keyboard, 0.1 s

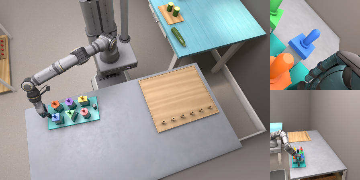R -501 1075 322, 0 100 0, 22 0 -98, 0, tips 13 34 104, 21 46 106, 6 47 105. Base. Camera 1988, 4 91 41, 100 -4 0

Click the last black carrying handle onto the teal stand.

> d7 r17 w9 z53 thumb 0 -2 -1 index -1 0 -1 middle -2 5 -1
